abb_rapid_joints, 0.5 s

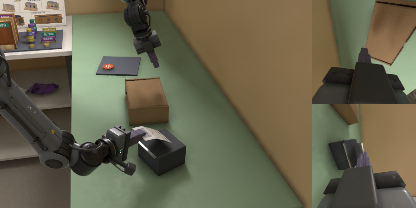R joints 1 51 -60 65 31 43 -33, 406 -344 1003, 76 62 -20, 19 9 98, 0. L joints 43 16 -67 75 -53 -56 19, 532 39 1046, 36 -3 -93, -93 6 -36, 0. Torso joints 736. Camera 287 -1164 1637, 17 83 -54, 98 -20 1
T_ROB_R: MoveAbsJ [0.9,50.7,-60.4,64.9,31.0,42.7,-33.4], vmax, fine, tool0;
T_ROB_R: g_MoveTo 0.4;
T_ROB_L: MoveAbsJ [42.7,15.8,-66.7,74.6,-52.6,-55.6,19.4], vmax, fine, tool0;
T_ROB_L: g_MoveTo 0.0;
Set_torso [735.7];

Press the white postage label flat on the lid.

T_ROB_R: MoveAbsJ [0.1,46.7,-63.9,80.0,34.9,22.2,-41.2], vmax, fine, tool0;
